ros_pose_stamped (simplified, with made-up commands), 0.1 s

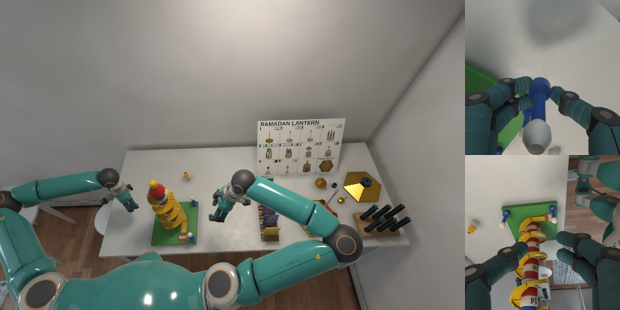R 327 -201 281, 3 42 -91, -100 7 0, 32, tips 0 -26 146, 12 24 146, -12 24 147. L 444 177 121, 2 -1 -100, 87 49 1, 17, tips 0 16 145, 12 -19 146, -12 -17 146. Base. Camera -15 -258 1112, 57 -2 -82, -5 -100 -1
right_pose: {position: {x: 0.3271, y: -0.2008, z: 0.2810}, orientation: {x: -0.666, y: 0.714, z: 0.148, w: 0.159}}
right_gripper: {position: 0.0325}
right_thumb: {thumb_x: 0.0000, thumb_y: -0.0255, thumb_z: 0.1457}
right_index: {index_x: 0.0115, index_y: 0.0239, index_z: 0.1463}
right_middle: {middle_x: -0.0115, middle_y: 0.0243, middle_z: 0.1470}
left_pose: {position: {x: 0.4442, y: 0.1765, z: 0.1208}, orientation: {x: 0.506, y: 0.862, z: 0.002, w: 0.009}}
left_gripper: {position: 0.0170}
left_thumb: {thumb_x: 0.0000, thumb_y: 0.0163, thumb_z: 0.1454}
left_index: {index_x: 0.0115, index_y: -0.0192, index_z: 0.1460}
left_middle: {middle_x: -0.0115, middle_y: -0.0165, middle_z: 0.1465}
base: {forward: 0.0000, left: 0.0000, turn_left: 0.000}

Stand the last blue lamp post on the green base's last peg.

right_pose: {position: {x: 0.3272, y: -0.2009, z: 0.2813}, orientation: {x: -0.666, y: 0.714, z: 0.147, w: 0.159}}
right_gripper: {position: 0.0324}
right_thumb: {thumb_x: 0.0000, thumb_y: -0.0260, thumb_z: 0.1455}
right_index: {index_x: 0.0115, index_y: 0.0242, index_z: 0.1463}
right_middle: {middle_x: -0.0115, middle_y: 0.0242, middle_z: 0.1471}
left_pose: {position: {x: 0.3836, y: 0.1475, z: 0.1194}, orientation: {x: 0.528, y: 0.849, z: -0.003, w: 0.008}}
left_gripper: {position: 0.0023}
left_thumb: {thumb_x: 0.0000, thumb_y: 0.0083, thumb_z: 0.1424}
left_index: {index_x: 0.0115, index_y: -0.0139, index_z: 0.1443}
left_middle: {middle_x: -0.0115, middle_y: -0.0103, middle_z: 0.1445}
base: {forward: 0.0001, left: -0.0002, turn_left: 0.000}
